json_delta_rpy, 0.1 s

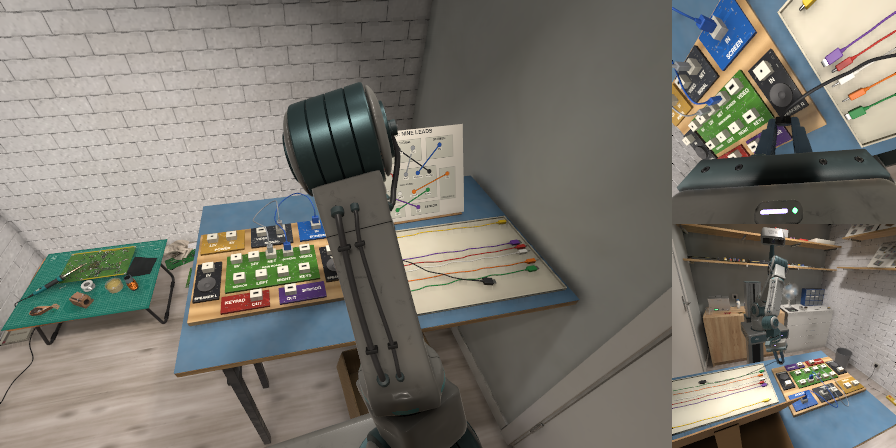R 538 -42 917, 23 19 -95, -56 -77 -29, 20. Base. Head -16 43. Camera 3 127 1549, 70 -20 -68, -28 -96 0

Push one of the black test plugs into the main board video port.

{"arm": {"position": {"x": 7.4, "y": 6.0, "z": -0.4}, "rotation": {"roll": -2.7, "pitch": -2.0, "yaw": 2.3}, "grip": 0.00}}
